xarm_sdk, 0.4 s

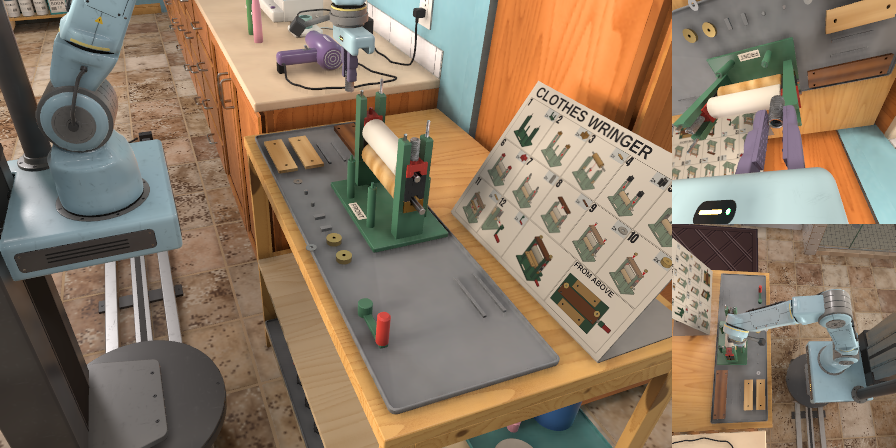R 538 -26 275, 0 0 -100, 1 100 0, 17. Base. Camera 176 -967 644, 28 76 -58, 94 -34 1
arm.set_servo_cartesian([538.1, -25.8, 274.9, -180.0, 0.2, 179.5])
arm.set_gripper_position(197)
base.move(0.0, 0.0, 0.0)

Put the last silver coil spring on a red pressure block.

arm.set_servo_cartesian([583.8, -15.8, 273.3, -180.1, 0.1, 179.5])
arm.set_gripper_position(84)
base.move(0.0, 0.2, 0.0)
